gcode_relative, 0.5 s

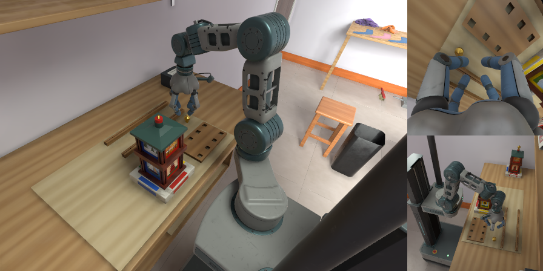R 496 -172 122, 0 0 -100, 4 100 0, 44, tips 0 -32 157, 31 0 157, 0 32 157, -31 0 157. Base. Camera 31 381 655, 40 -61 -68, -80 -60 8

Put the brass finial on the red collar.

G91 G1 X18.6 Y-41.2 Z-37.6 A0.0 B0.0 C-11.6 S44.7
